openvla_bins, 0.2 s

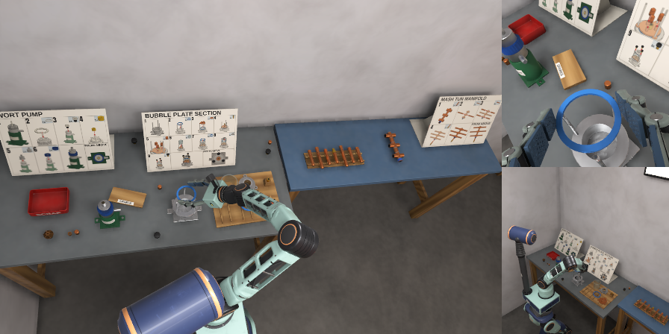R -259 107 1518, -83 2 56, 33 -80 51, 79. Base. Camera 1598, 18 -47 -86

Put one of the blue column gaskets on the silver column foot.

125 131 133 129 129 128 139 128 128 128
